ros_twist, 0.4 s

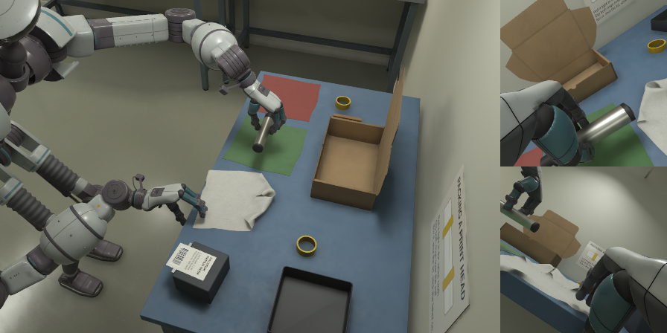R 711 -90 870, 75 10 -65, 65 9 76, 75, tips 13 -27 146, 30 68 155, 6 68 155. L 834 235 970, 0 -1 -100, -100 0 0, 29, tips 21 -32 153, 29 -80 155, 6 -81 155. Base. Camera 1096 -807 1939, -20 65 -74, 96 29 0

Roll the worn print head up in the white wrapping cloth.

right_twist: {linear: {x: -0.002, y: 0.001, z: -0.026}, angular: {x: 0.00, y: -0.03, z: 0.01}}
right_gripper: {position: 0.075}
right_thumb: {thumb_x: 0.000, thumb_y: 0.000, thumb_z: 0.000}
right_index: {index_x: 0.000, index_y: 0.000, index_z: 0.000}
right_middle: {middle_x: 0.000, middle_y: 0.000, middle_z: 0.000}
left_twist: {linear: {x: 0.000, y: 0.000, z: 0.000}, angular: {x: 0.00, y: 0.00, z: 0.00}}
left_gripper: {position: 0.014}
left_thumb: {thumb_x: 0.000, thumb_y: 0.000, thumb_z: 0.000}
left_index: {index_x: 0.000, index_y: 0.000, index_z: 0.000}
left_middle: {middle_x: 0.000, middle_y: 0.000, middle_z: 0.000}
cmd_vel: {linear: {x: 0.000, y: 0.000}, angular: {z: 0.000}}
